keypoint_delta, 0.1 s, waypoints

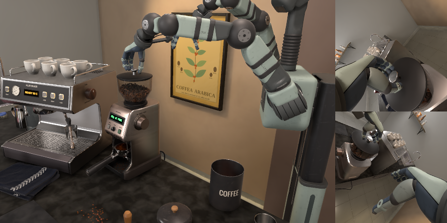R 74 138 1126, 0 100 0, -97 0 24, 81, tips 13 -10 103, 18 89 104, 3 90 105, -11 90 102. L -120 204 999, -7 99 8, 72 10 -69, 38, tips 12 -15 104, 18 -65 105, 4 -65 105, -10 -63 102. Camera 613, 0 35 94, 100 -1 0

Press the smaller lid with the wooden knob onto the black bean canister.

R500500500500500499500500499 L500499500496500502503501496t500501500i500501500m500501500r500499500
